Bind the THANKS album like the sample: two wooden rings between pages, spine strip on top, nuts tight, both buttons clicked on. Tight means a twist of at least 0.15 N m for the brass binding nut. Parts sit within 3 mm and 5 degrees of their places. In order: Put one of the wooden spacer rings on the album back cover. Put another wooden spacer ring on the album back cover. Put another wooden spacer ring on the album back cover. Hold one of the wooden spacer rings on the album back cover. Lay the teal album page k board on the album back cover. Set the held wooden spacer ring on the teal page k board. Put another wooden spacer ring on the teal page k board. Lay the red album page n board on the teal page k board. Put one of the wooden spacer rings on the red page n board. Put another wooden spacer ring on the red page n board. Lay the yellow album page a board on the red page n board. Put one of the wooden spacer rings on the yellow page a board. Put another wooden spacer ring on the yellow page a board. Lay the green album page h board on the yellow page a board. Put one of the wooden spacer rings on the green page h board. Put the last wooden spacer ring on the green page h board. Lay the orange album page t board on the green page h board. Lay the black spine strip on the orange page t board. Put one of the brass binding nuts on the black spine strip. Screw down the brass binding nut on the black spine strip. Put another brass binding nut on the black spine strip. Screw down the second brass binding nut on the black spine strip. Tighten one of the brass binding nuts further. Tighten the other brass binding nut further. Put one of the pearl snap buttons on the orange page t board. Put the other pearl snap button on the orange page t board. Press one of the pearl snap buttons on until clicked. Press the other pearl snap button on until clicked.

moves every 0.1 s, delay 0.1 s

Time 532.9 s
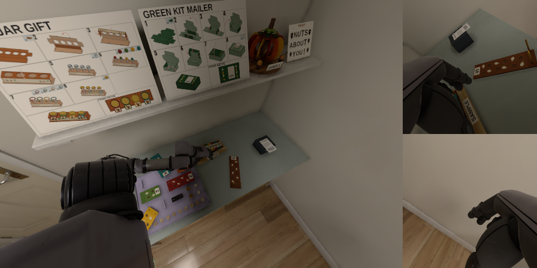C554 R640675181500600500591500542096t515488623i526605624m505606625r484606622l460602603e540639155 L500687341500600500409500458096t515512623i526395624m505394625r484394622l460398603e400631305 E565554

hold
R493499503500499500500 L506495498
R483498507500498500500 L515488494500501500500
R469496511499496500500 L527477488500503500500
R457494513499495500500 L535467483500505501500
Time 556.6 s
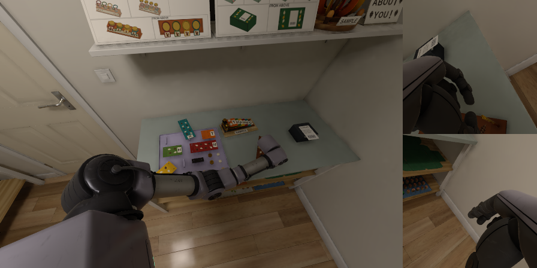C553 R588662189500600500583500555096t515488623i526605624m505606625r484606622l460602603e505651143 L599673334500600500405500469004t516467608i522440610m505457574r489460566l473463560e507630286 E565554

L466492498500514500500
L449508497500520501500
L441518496500523501500
L440519496499523500500t500501500
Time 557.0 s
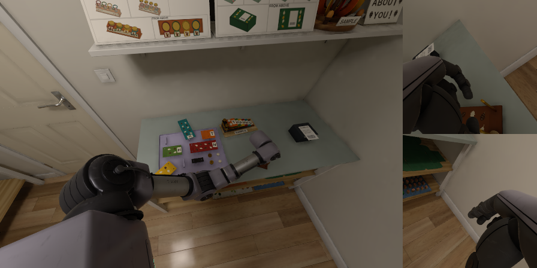C553 R588662189500600500583500555096t515488623i526605624m505606625r484606622l460602603e505651143 L584672333500600501401500489015t516474608i523432609m505457574r489460566l473463560e493641288 E565554

L441519497499523500500
L441518497499523501500
L440519496499524501500
L440519496499523501500
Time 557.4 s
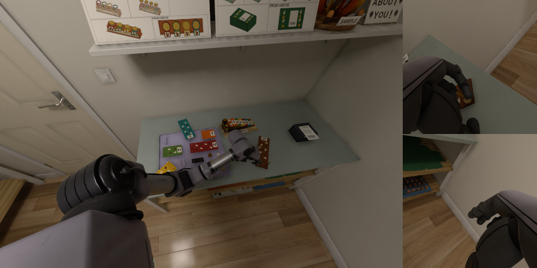C553 R588662189500600500583500555096t515488623i526605624m505606625r484606622l460602603e505651143 L561679331500600501402500521016t516475608i523432609m505457574r489460566l473463560e470648295 E565554

L441519497499523500500
L447517497499521500500
L460517498499516501500
L473515498499510501500
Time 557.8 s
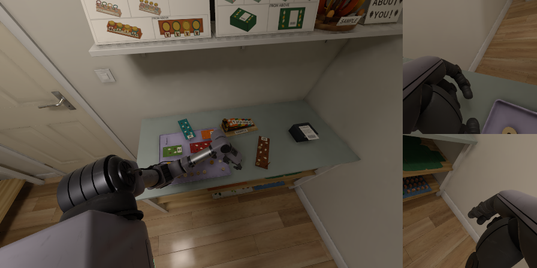C553 R588662189500600500583500555096t515488623i526605624m505606625r484606622l460602603e505651143 L539686329500600501413500549016t516475608i523432609m505457574r489460566l473463560e449648303 E565554

L488509499
L496503500
L500501501500500500500
hold
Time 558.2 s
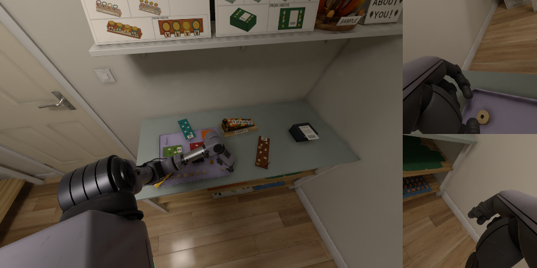C553 R588662189500600500583500555096t515488623i526605624m505606625r484606622l460602603e505651143 L534689329500600500416500554016t516475608i523432609m505457574r489460566l473463560e446647304 E565554

L500500500
L500503500
L500514500
L500523499
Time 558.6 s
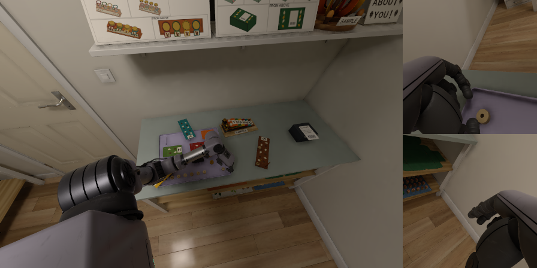C553 R588662189500600500583500555096t515488623i526605624m505606625r484606622l460602603e505651143 L534691329500600500416500554016t516475608i523432609m505457574r489460566l473463560e446647303 E565554

L500522499
L500514500
L500507501
hold
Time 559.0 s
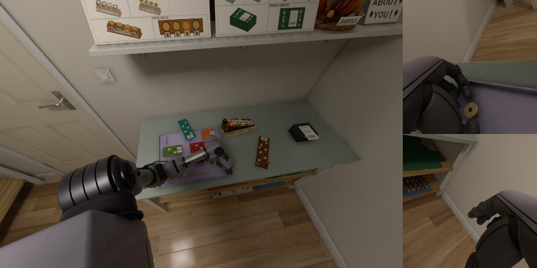C553 R588662189500600500583500555096t515488623i526605624m505606625r484606622l460602603e505651143 L534698329500600500416500554016t516475608i523432609m505457574r489460566l473463560e447648301 E565554

hold
Lt500499500
Lt500496500i500504500
Lt500495500
Li500505500
Li500505500
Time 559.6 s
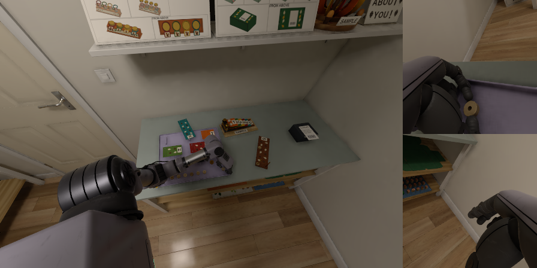C553 R588662189500600500583500555096t515488623i526605624m505606625r484606622l460602603e505651143 L534698329500600500416500554009t516471608i522436609m505457574r489460566l473463560e447648301 E565554

Li500505500
Lt500498500
Lt500500499i500501499m500500499
Lt500498498i500502498m500500497r500500497l500500498
hold
Lt500496499i499504499m500500497r500500497l500500497
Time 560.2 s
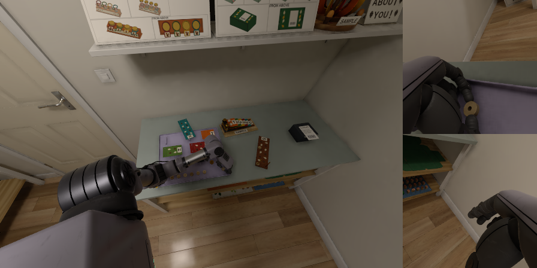C553 R588662189500600500583500555096t515488623i526605624m505606625r484606622l460602603e505651143 L534698329500600500416500554008t516470607i522439609m505457572r489460564l473463559e447648301 E565554

Lm500500497r500500497
Lm500500497l500500498
Lt501496499m500500497r500500497l500500498
Li500504498m500500497r500499497l500500498
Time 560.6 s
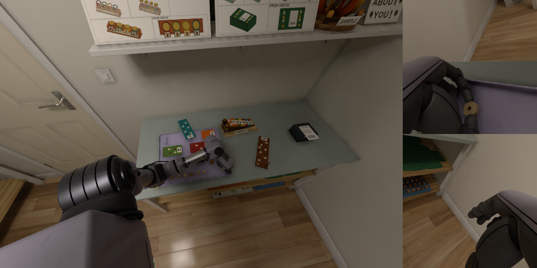C553 R588662189500600500583500555096t515488623i526605624m505606625r484606622l460602603e505651143 L534698329500600500416500554007t515470608i522440609m505457569r489460561l473463556e447648301 E565554

Lm500500497l500499498
L500496500
L500491500m500499498r500499499l500499499
L506485501500498500500
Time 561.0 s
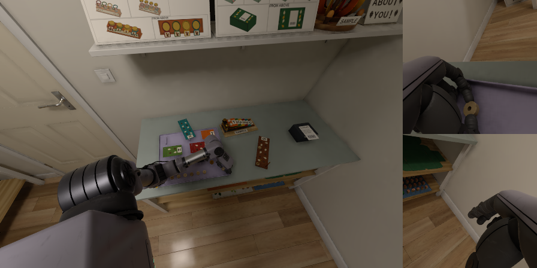C553 R588662189500600500583500555096t515488623i526605624m505606625r484606622l460602603e505651143 L534697329500600500416500554007t515470608i522440609m505456565r488459558l473462554e447648301 E565554

L515481501500495500500
L531481502500489500500l500499499
L545483502500483500500
L554484503500479500500
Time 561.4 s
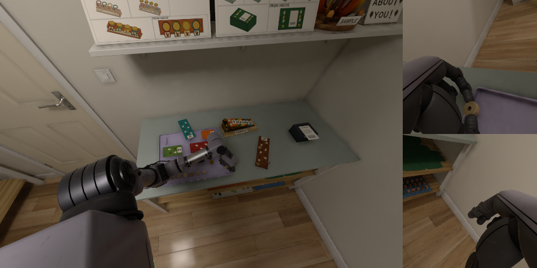C553 R588662189500600500583500555096t515488623i526605624m505606625r484606622l460602603e505651143 L545689330500600500409500542007t515470608i522440609m505455564r488458558l472461553e457649299 E565554

L557485503500478500500
L556485504500478500500
L557485504501478500500
L558485504501478500500
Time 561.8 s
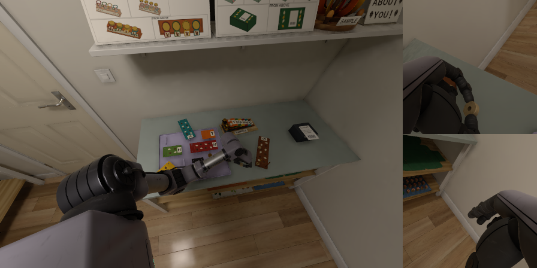C553 R588662189500600500583500555096t515488623i526605624m505606625r484606622l460602603e505651143 L567683332500600499401500512007t515470608i522440609m505455564r488458558l472461552e479646292 E565554

L558485503501478500500
L557485503501478499500
L555485503501479499500
L544488503501483500500
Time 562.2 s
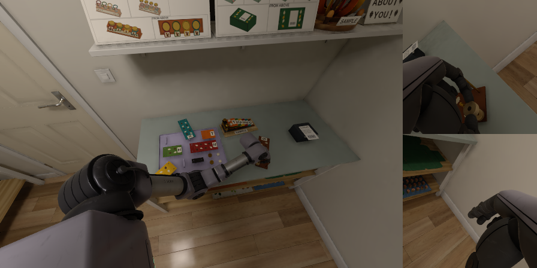C553 R588662189500600500583500555096t515488623i526605624m505606625r484606622l460602603e505651143 L587678333500600499401500485007t515470608i522440609m505455564r488458558l472461552e499636287 E565554

L531492502501488500500
L519496501501492500500
L510498501501495500500
L505499500
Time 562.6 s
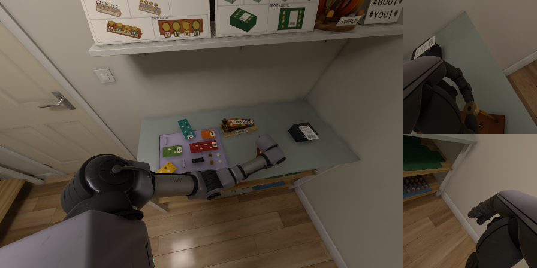C553 R588662189500600500583500555096t515488623i526605624m505606625r484606622l460602603e505651143 L599675334499600500405499470007t515470608i522440609m505455564r488458558l472461552e508629286 E565554

L502500500
hold
hold
L500510501
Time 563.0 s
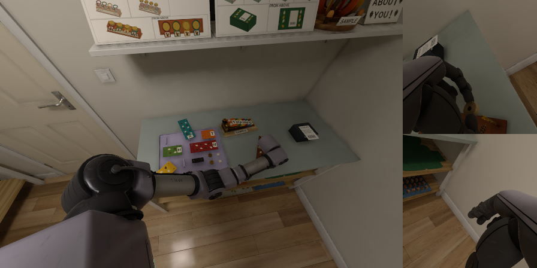C553 R588662189500600500583500555096t515488623i526605624m505606625r484606622l460602603e505651143 L600675334500600500405500469007t515470608i522440609m505455564r488458558l472461552e508629286 E565554

L500518501
L499520501
L500515500
L500512500
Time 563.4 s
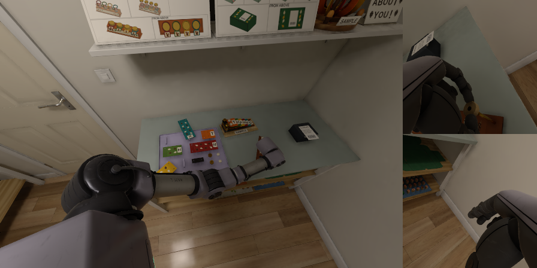C553 R588662189500600500583500555096t515488623i526605624m505606625r484606622l460602603e505651143 L600681334500600500405500469007t515470608i522440609m505455564r488458558l472461552e508629287 E565554

L500512500
L500518500
L500526500
L500529500
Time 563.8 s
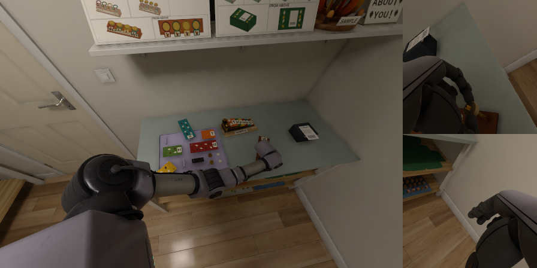C553 R588662189500600500583500555096t515488623i526605624m505606625r484606622l460602603e505651143 L600689334499600500405499469007t515470608i522440609m505455564r488458558l472461552e509628287 E565554

L500527500
L500520500
L499513500
hold
